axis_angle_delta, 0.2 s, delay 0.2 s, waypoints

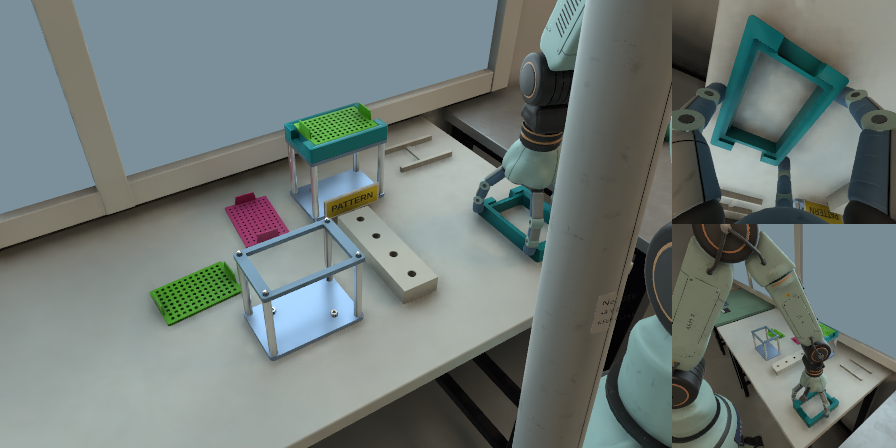R 356 -38 26, 0 0 -100, -23 97 0, 128, tips 0 -75 147, 59 35 147, -63 37 147. Base. Camera -291 432 634, 75 -18 -64, -25 -97 -2

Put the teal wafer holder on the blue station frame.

position: -0.1 0.1 1.0; rotation: -0.77 -0.19 -0.61 0.2; gripper: 9.4; thumb: 0.0 3.0 0.2; index: -2.7 -2.0 -0.1; middle: 2.6 -1.8 0.2
base: 0.0 0.0 0.0
